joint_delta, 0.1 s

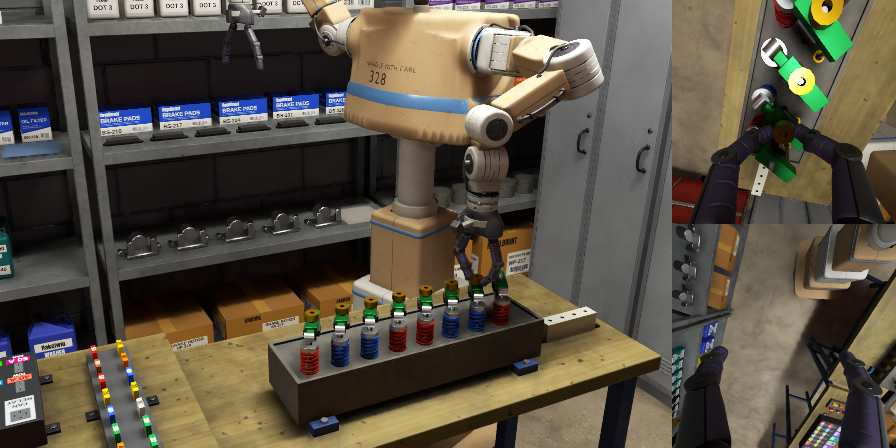R joints -12 146 32 111 -72 53 52, 311 -354 1334, 0 0 -100, 0 100 0, 126, tips 0 -74 146, 0 74 147. L joints 97 58 -124 93 -62 2 -147, 362 446 993, 0 0 -100, -2 -100 0, 19, tips 0 18 146, 0 -18 146. Torso joints 673. Base. Camera 1452 1135 1582, -66 -66 -35, -71 71 0

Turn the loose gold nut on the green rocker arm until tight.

L514496477501511507279485t500486494i500522491 B500500500
